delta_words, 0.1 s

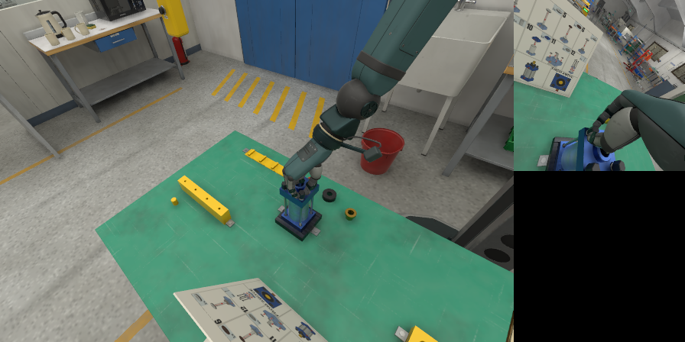R 56 462 359, 0 100 0, -96 0 -28, 2, tips 15 34 124, 16 58 126, 7 44 65. Base. Camera 645, -8 72 69, 99 11 0

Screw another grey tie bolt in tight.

R right 1 tipaway 0 close 2t501511496i502488495m500500499 B500500500
